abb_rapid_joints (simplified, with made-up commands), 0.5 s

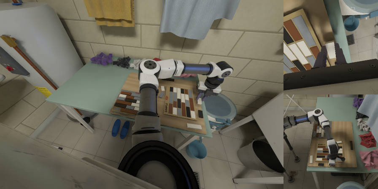R joints -22 99 93 93 81 86 -69, 738 -224 829, 0 0 -100, -1 -100 0, 22. Torso joints 533. Base. Camera 244 24 1321, 62 20 -76, 31 -95 0
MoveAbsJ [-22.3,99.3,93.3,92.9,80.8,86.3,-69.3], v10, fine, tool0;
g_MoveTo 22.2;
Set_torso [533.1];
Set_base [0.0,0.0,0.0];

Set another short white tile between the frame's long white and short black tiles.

MoveAbsJ [-33.1,99.8,89.1,102.4,80.4,88.6,-50.4], v150, fine, tool0;
g_MoveTo 0.2;
Set_base [-0.2,-0.1,0.0];
